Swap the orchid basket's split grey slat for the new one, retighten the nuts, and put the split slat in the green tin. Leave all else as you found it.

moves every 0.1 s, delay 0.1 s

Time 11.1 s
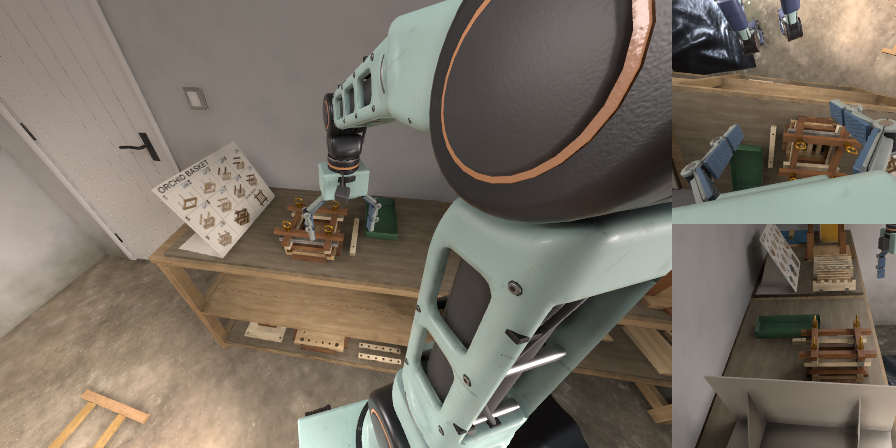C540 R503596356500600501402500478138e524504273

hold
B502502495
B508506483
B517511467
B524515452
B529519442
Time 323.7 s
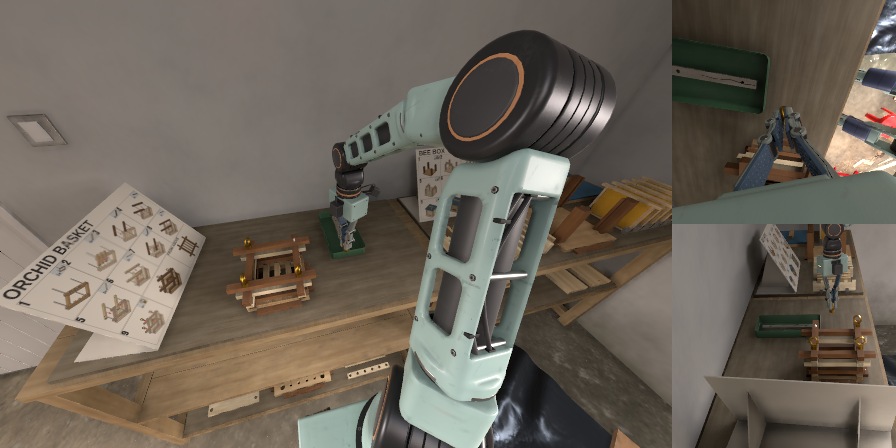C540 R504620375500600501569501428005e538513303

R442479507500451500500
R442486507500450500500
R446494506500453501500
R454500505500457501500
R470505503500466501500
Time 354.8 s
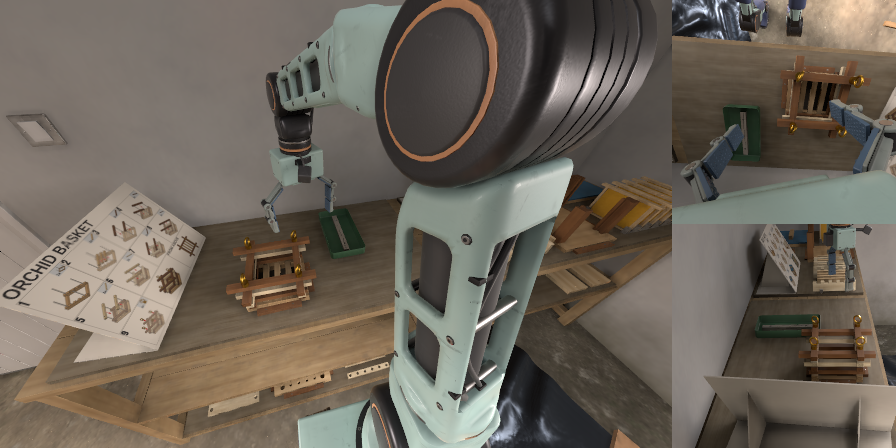C540 R479589361499600501417500445138e520506284

hold
hold
hold
hold
hold
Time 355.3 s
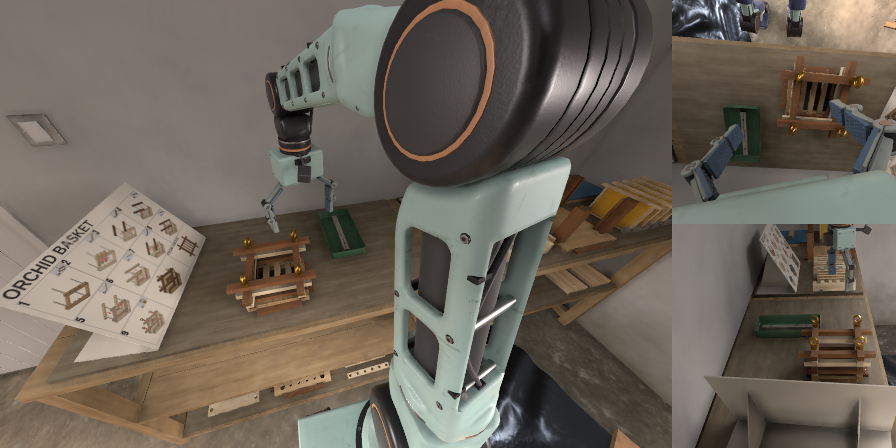C540 R479589361499600501416500445138e520506284

hold
hold
hold
hold
hold
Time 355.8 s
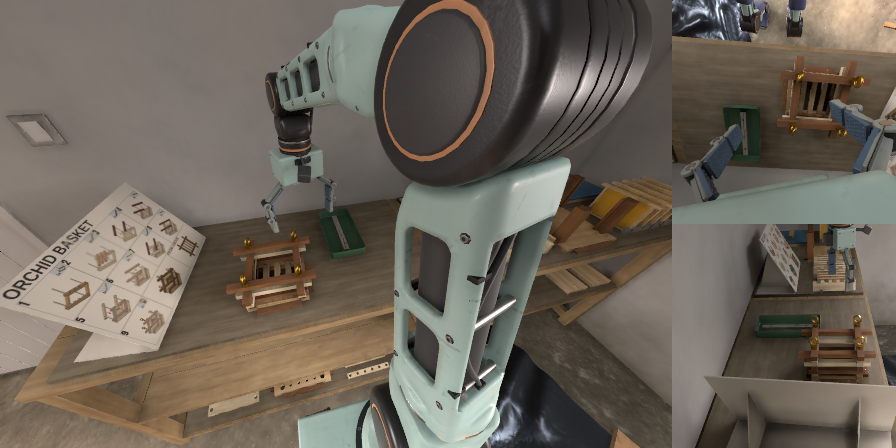C540 R479589361499600501416500445138e520506284

done
